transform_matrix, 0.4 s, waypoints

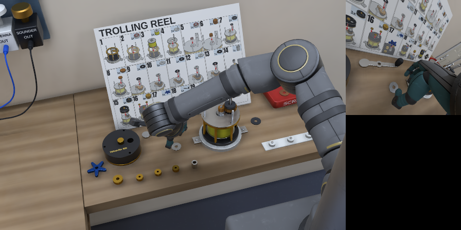R 485 220 855, 7 6 -100, 72 -69 0, 24, tips 13 14 91, 13 65 92, 5 37 62. Base. Camera -220 350 1658, 70 -13 -70, -23 -97 -6
matrix: 0.690 0.721 0.065 0.485 0.718 -0.693 0.062 0.220 0.090 0.004 -0.996 0.855; gripper: 0.024; thumb: 0.013 0.014 0.091; index: 0.013 0.065 0.092; middle: 0.005 0.037 0.062
base: 0.000 0.000 0.000

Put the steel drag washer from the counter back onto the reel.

matrix: 0.690 0.721 0.065 0.485 0.719 -0.693 0.063 0.218 0.090 0.003 -0.996 0.820; index: 0.013 0.066 0.092
